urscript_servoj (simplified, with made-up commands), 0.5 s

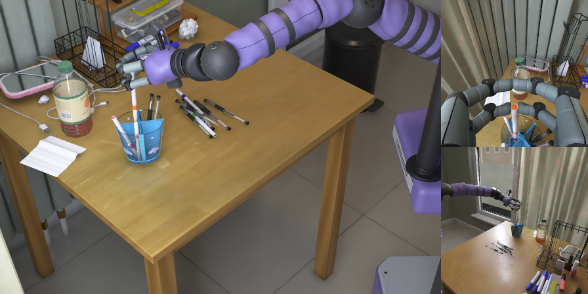R joints -84 57 46 57 69 -59 3, 19 824 258, 44 83 -34, 88 -48 -3, 0, tips 18 -8 130, 18 5 130, -18 10 130, -18 -11 130. Torso joints 396. Camera -1167 592 1049, 76 2 -65, 1 -100 -2
servoj([-1.4695, 0.9907, 0.8089, 0.9993, 1.1988, -1.0239, 0.0463])
rq_move(255)
set_thumb([0.018, -0.008, 0.130])
set_index([0.018, 0.005, 0.130])
set_middle([-0.018, 0.010, 0.130])
set_ring([-0.018, -0.011, 0.130])
set_torso([0.396])

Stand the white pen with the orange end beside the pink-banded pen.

servoj([-1.4775, 1.0811, 0.8221, 0.8999, 1.2277, -0.8935, -0.1180])
set_thumb([0.018, -0.007, 0.130])
set_index([0.018, 0.003, 0.128])
set_middle([-0.018, 0.007, 0.129])
set_ring([-0.018, -0.008, 0.129])
